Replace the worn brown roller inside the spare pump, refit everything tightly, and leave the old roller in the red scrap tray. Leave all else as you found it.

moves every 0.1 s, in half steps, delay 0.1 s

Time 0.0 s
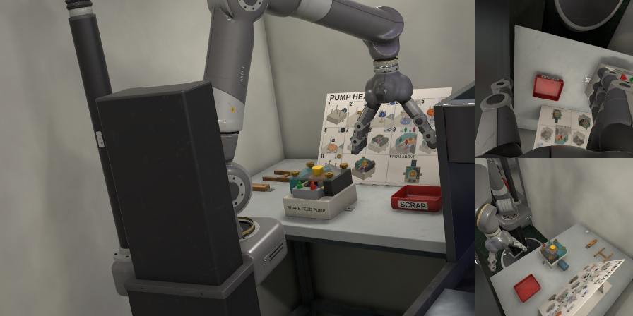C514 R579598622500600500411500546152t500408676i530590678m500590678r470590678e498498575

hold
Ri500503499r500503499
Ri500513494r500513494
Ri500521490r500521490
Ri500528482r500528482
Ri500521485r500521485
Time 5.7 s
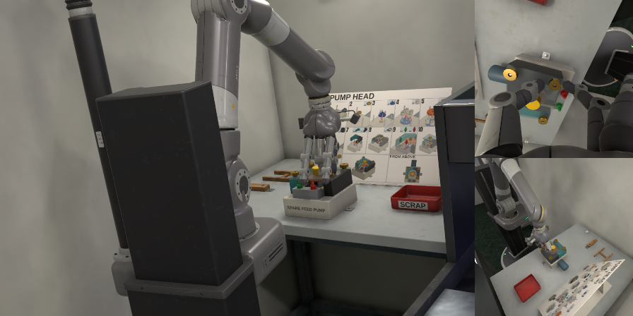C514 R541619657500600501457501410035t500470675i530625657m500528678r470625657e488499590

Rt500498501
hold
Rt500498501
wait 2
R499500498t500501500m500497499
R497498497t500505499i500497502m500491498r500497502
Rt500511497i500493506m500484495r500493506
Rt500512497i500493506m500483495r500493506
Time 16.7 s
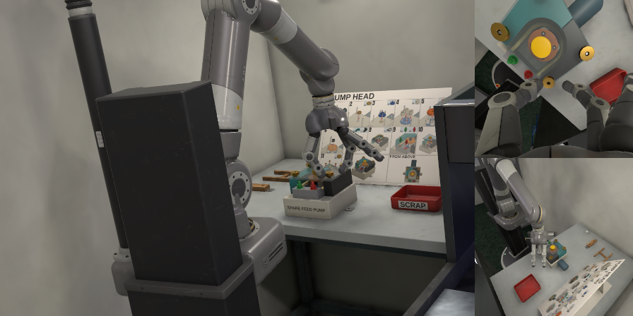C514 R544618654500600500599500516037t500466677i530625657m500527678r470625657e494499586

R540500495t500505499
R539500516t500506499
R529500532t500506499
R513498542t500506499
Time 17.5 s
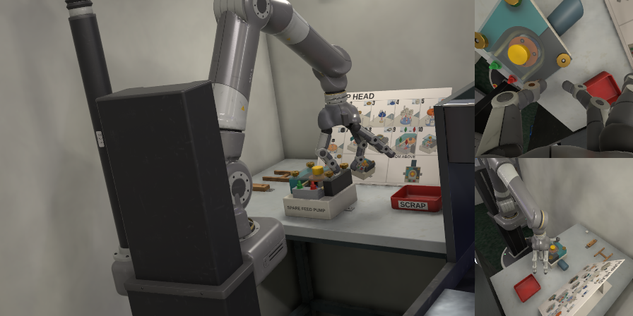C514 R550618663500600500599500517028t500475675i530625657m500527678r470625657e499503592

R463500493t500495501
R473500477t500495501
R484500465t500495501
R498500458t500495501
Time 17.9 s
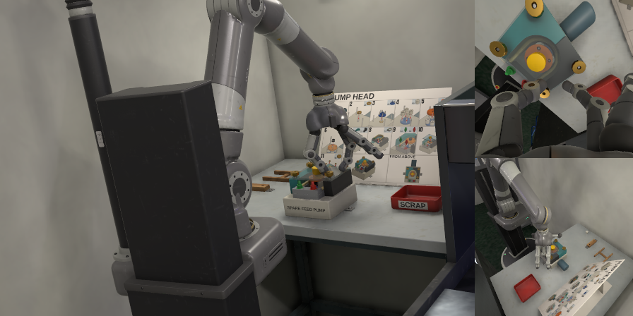C514 R543618661500600500599500517032t500472675i530625657m500527678r470625657e495500589

R512500460
R522500466
R533500475t500502500
R539500493t500504500
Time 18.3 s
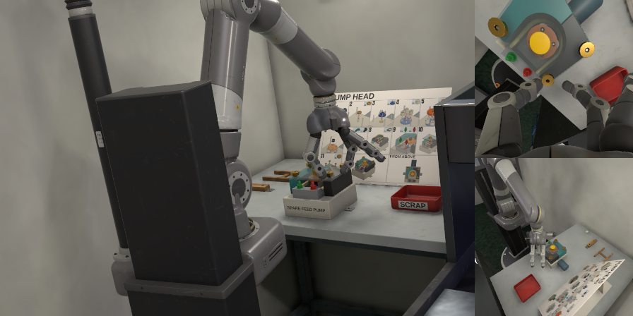C514 R545618653500600500599500517037t500466676i530625657m500527678r470625657e494499586

R539500509t500505500
R533500526t500506499
R519500540t500507499
R499500545t500504499
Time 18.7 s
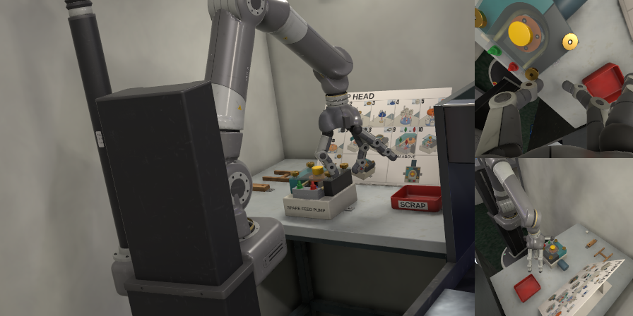C514 R553618655500600500599500517032t500471676i530625657m500527678r470625657e499502590

R484502541
R472500530
R463500516t500497500
R462500497t500496501
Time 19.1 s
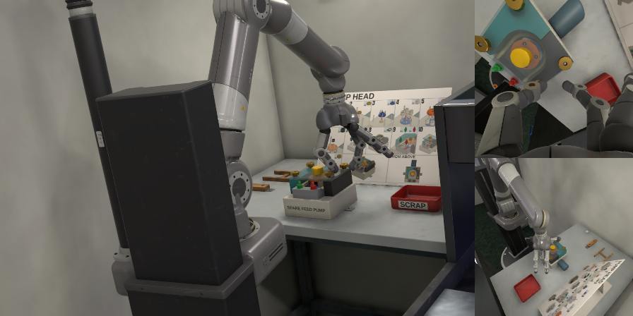C514 R549618663500600500599500517028t500475675i530625657m500527678r470625657e498502592

R465502481t500495501
R478500470t500494502
R489500460t500493501
R492500471
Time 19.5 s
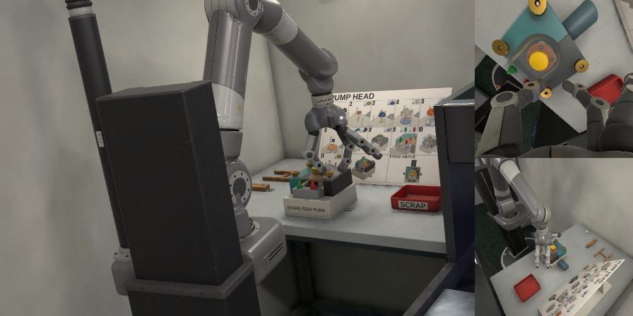C514 R542618659500600500599500516033t500470676i530625657m500527678r470625657e494500588

R486500488
R488500497t500501500
Rt500502500
hold
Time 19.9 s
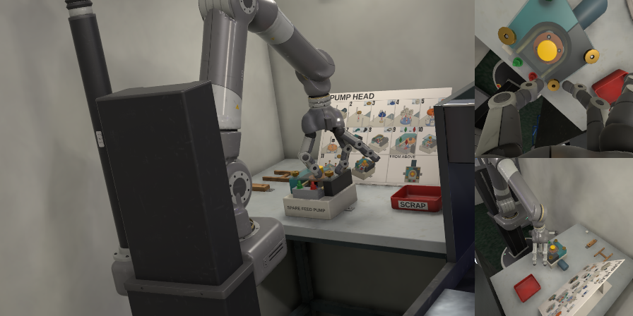C514 R540618657500600500599500517035t500468676i530625657m500527678r470625657e492499586

R500500500t500502500
Rt500504500m500496500
Rt500505500m500495500
Rt500505500m500495500
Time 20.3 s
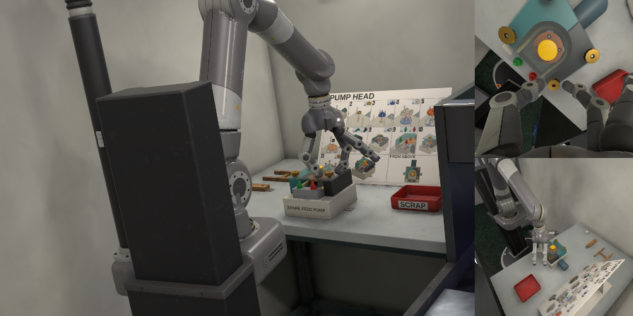C514 R540618657500600500599500517030t500471676i530625657m500525678r470625657e492499586

Rt500505500m500495500
Rt500505500m500495500
Rt500505500m500495500
Rt500502499i500499501m500496498r500499501
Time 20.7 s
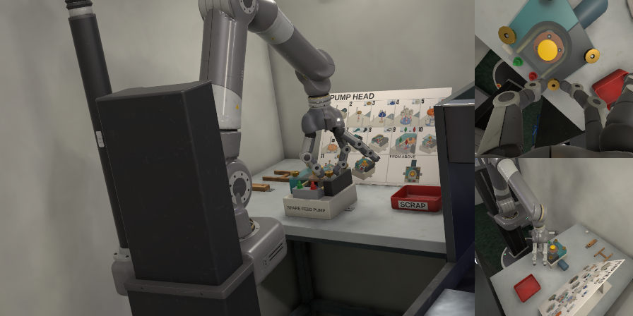C514 R540618657500600500599500517021t500476676i530625657m500521679r470625657e492499586

Rt500506498i500495505m500490496r500495505
Rt500510496i500493506m500484493r500493506
Rt500511495i500493506m500483493r500493506
Rt500512496i500492506m500483494r500492506
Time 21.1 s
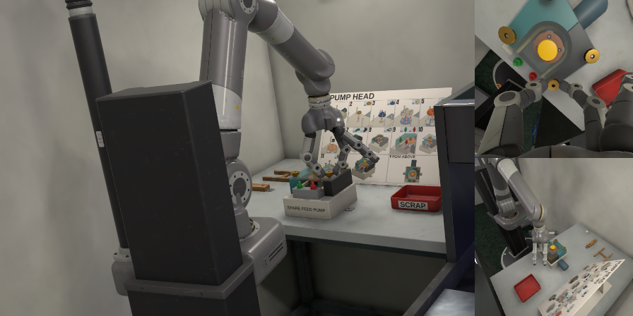C514 R540618657500600500599500517018t500477676i530620661m500519677r470620661e492499586

Ri500492506r500492506
Ri500492506r500492506
Ri500492505m500482493r500492505
Ri500492505r500492505
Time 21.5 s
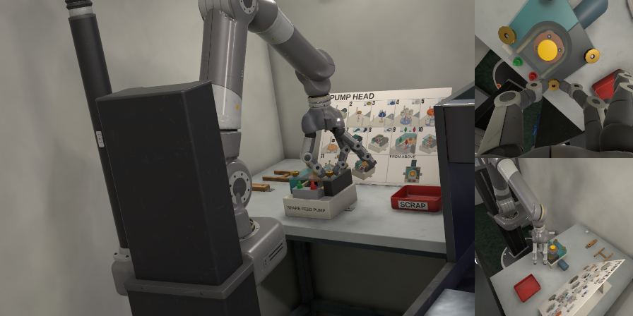C514 R540618657500600500599500517018t500478675i530611668m500519678r470611668e492499586

Ri500504497r500504497
hold
Rt500510496
Ri500507495r500507495
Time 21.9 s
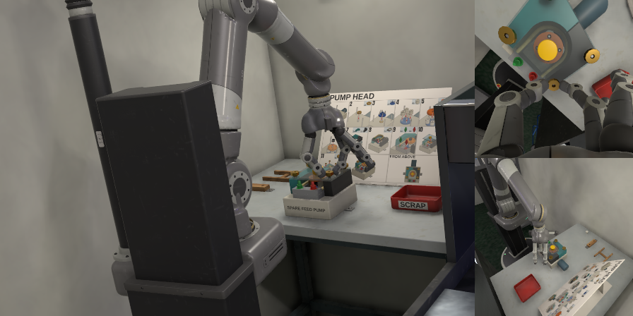C514 R540618657500600500599500517018t500478675i530612667m500519678r470612667e492499586

Ri500507495r500507495
Ri500507495r500507495
Ri500505496r500505496
hold
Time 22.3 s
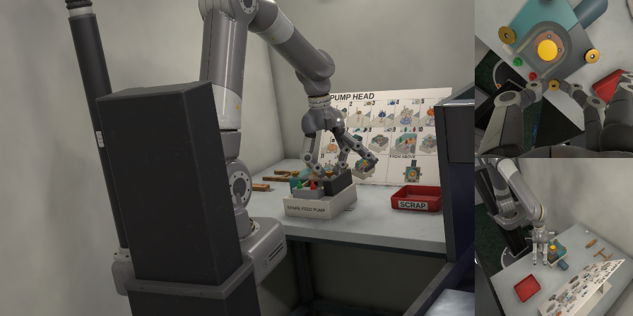C514 R540618657500600500599500517018t500478675i530621660m500519678r470621660e492499586

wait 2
R500500500500458500500
R500500500500416500500
R500500500500402500500
R500498500500402500500
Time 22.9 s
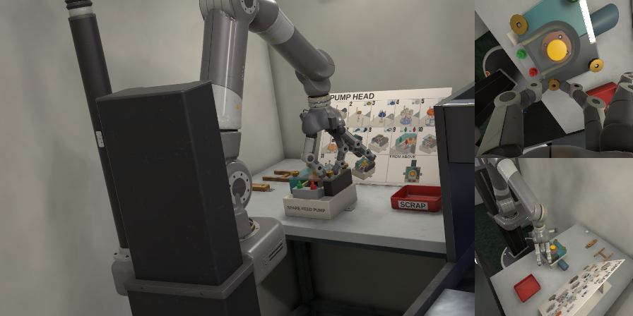C514 R540618657500600500583500555018t500478675i530622660m500519678r470622660e493499586

R500498500500404500500
R500500500500404500500
R500500500500402500500
R500500500500402500500
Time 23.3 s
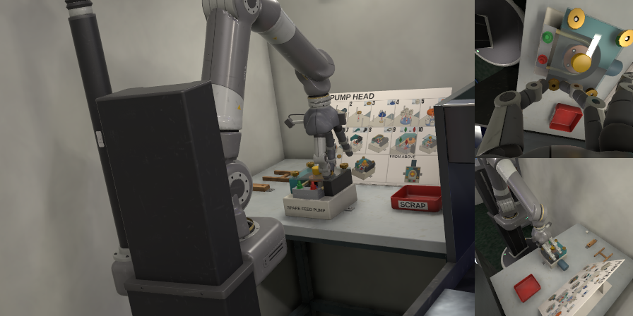C514 R540618657500600500522500597018t500478675i530622660m500519678r470622660e495499585

R500494500500416500500
R500482500500454500500
R500476500500486500500
R500484498
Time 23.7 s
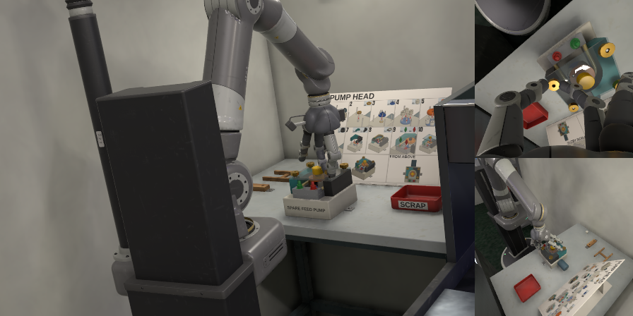C514 R540616657500600501473499596018t500478675i530622660m500519678r470622660e494499583

hold
R502500500
hold
hold
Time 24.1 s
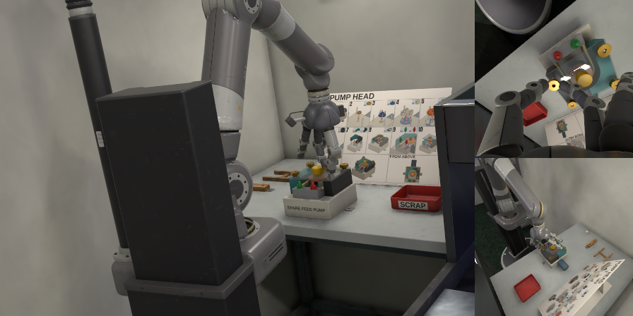C514 R540614657500600500473500596018t500478675i530622660m500519678r470622660e494499583

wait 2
R500492482500528500500
R501488461498560500500
R499496442500580500500
R501514434500592500500
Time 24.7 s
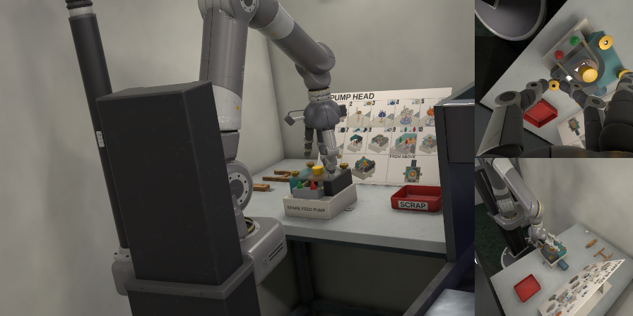C514 R541613651500600500504500600018t500478675i530622660m500519678r470622660e490497579

R501532434500596500500
R501546443500596500500
R501560453498588500500
R500570465498572500500
